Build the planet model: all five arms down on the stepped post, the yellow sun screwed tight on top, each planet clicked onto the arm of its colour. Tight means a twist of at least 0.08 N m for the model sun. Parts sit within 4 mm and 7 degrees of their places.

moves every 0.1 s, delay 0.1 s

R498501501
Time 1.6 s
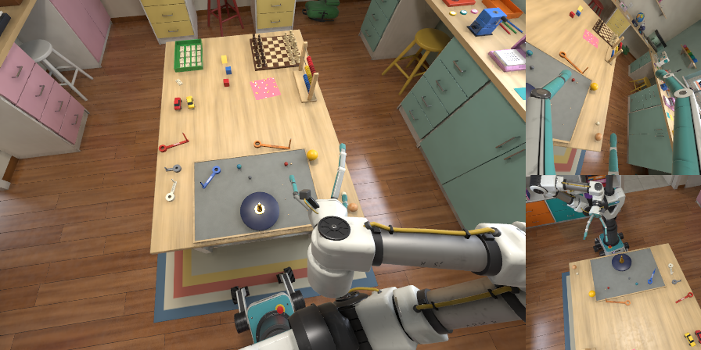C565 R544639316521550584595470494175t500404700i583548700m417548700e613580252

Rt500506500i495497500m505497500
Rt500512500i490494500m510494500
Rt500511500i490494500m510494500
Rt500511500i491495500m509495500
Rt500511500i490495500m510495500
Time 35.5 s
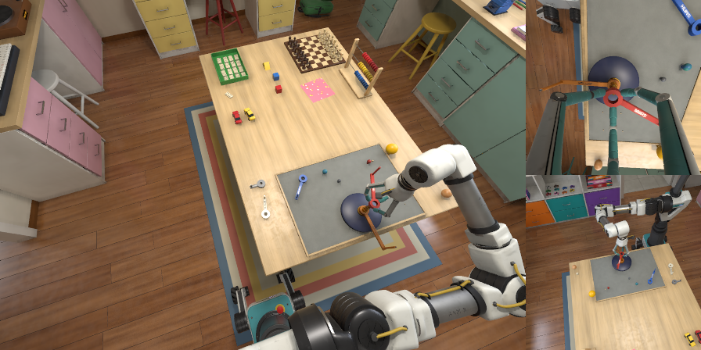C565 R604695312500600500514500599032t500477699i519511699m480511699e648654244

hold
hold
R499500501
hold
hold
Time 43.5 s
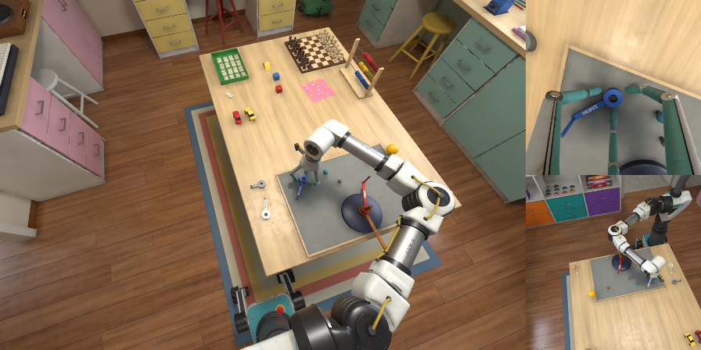C565 R546725351500600500599500515052t500468700i528516700m472516700e616651300

Rt500506500i495498500
Rt500506500i496497500m505497500
Rt500506500i496497500m505497500
Rt500506500i496497500m505497500
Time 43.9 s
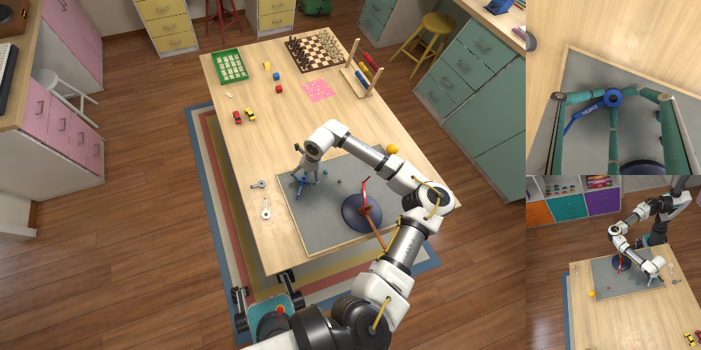C565 R546725351500600500599500515036t500477700i522513700m479512700e616651300

Rt500501500i495498500m501500500
Rt500504498i495497498m505497498
Rt500509497i489494496m512493496
Rt500511497i488493496m514492496
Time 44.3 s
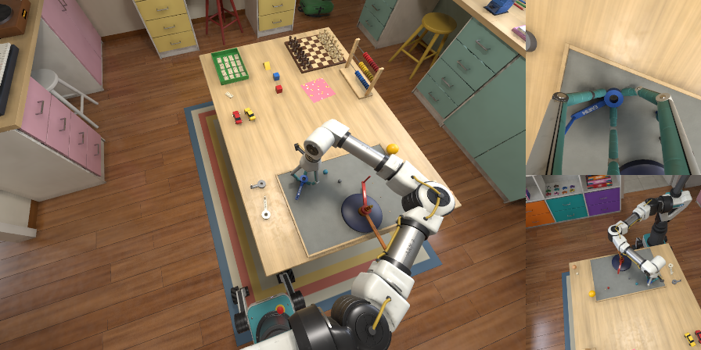C565 R546725351500600500599500515033t500478699i520512699m479512699e616651300

R499499500
R500488500500501499500
R501473499500502499500
R505457497500505500500i488493496
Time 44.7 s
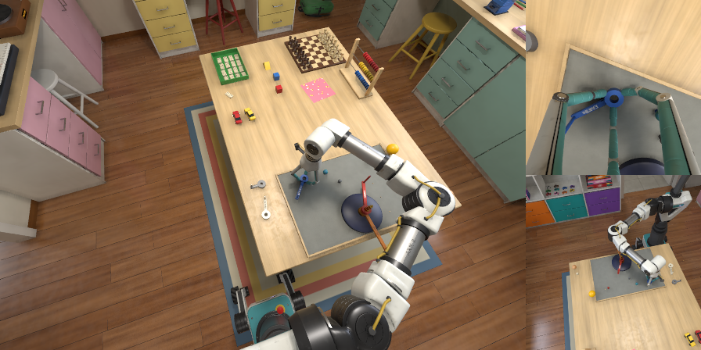C565 R546720351500600500599500514033t500479699i521512699m480512700e617649299

R510445493500509500500i487492496m514492495
R520441487500516500500e519483481
R528443481500522500500t500510497m515492495e524483475
R538452475499529500500i486492495
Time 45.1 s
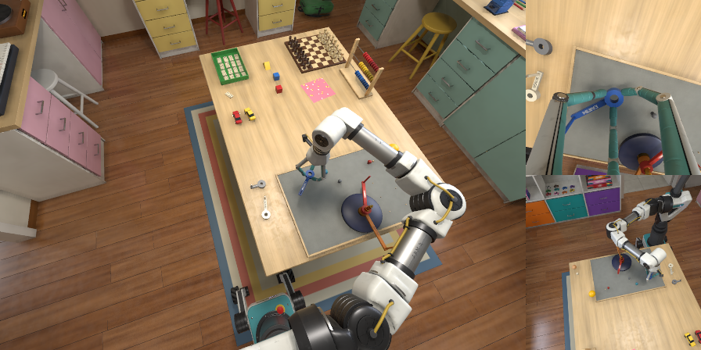C565 R553701347500600501600500496032t500479699i521512699m480511699e621644295

R545462470499535499500t500511497i485492495
R551474466499540499500i484491495m516492495
R554483463499543499500t500513496i482490494m518491494
R556491462499544500500m518490494
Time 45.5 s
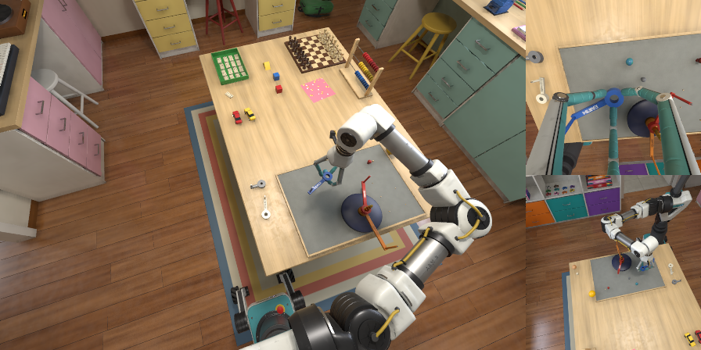C565 R570692335500600500588500453032t500479699i521512699m480512699e632644282

R557496462499545500500
R558500461499545499500
R557502461499545499500
R556504462499544499500
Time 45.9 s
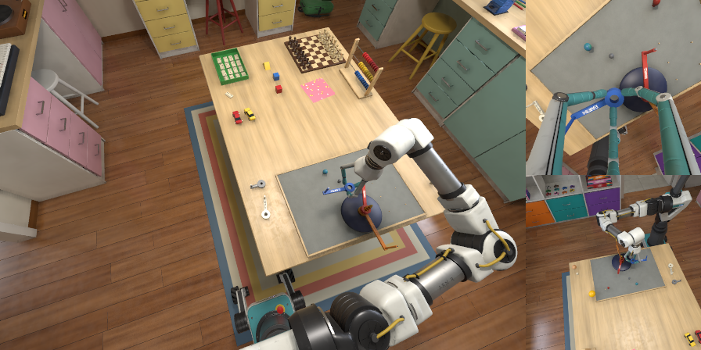C565 R587692324500600500559500419032t500479699i520512699m480511699e642649264

R553505464500542499500e521521438
R543507471500534499500e515518446
R531508479499525500500m519491494e510513457
R517508488499515500500e506506471
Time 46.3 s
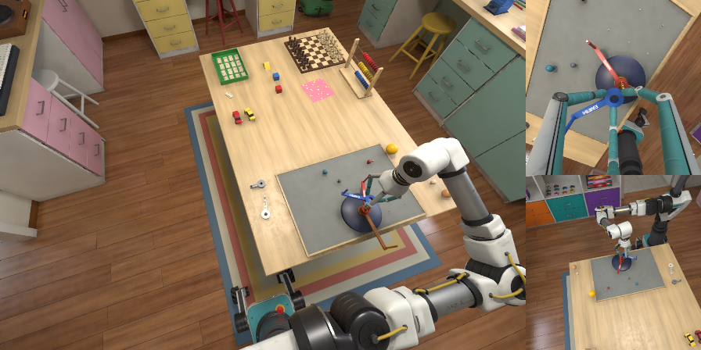C565 R602693314500600501521501402032t500479699i521512699m480512699e647654247

R508505495e503502483
Re502500489
R500501500
hold
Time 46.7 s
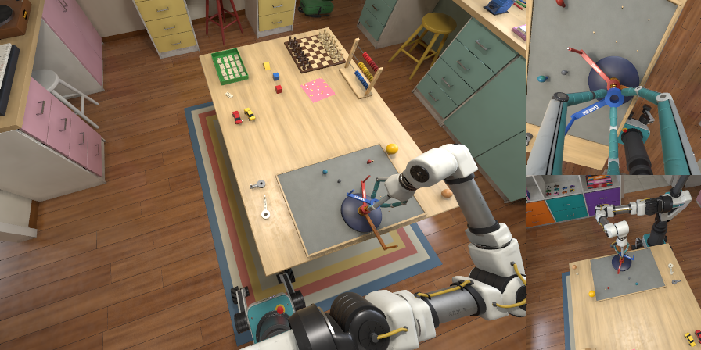C565 R604695312500600500515500401032t500479699i521512699m480512699e648654244

hold
hold
R498512501499500500500
R498524501498500501500
R498534502
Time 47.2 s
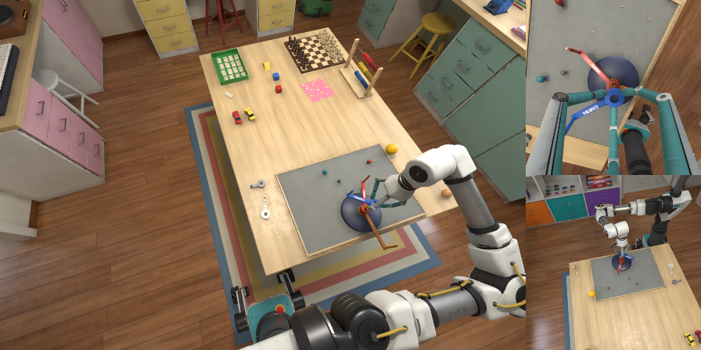C565 R604699313499600499515499401032t500479699i521512699m480512699e648654244

R499536501
R499531501
R499524500
R499518500
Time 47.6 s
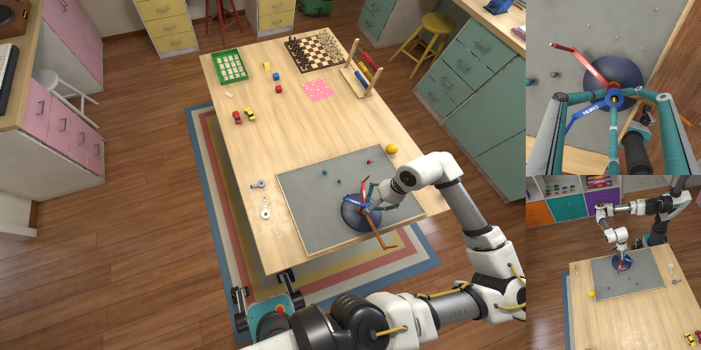C565 R604708313499600498515498401032t500479699i521512699m480512699e649655241

R499515501
Rt500511498i481491494
R499508501
R499503500t500512497m520492494
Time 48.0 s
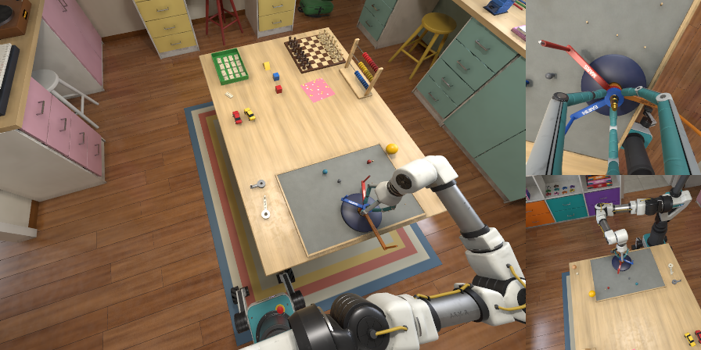C565 R604711313499600498515499401032t500479699i520512699m480511699e649655240

R499502500
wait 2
Rt500506498i490495497m510496497
Rt500501500i500500501m500500501
Rt500499500i501501500m499500500
Rt500499500i501501500m499501500
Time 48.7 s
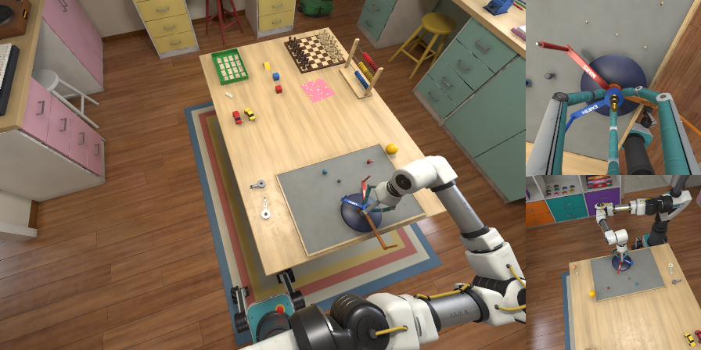C565 R604711313499600498515499401035t500478699i521513700m479512700e649655240

Rt500498499i502501499m499501499
Rt500498500i502501500m498502500
Rt500490500i507504500m493504500
Ri506503500
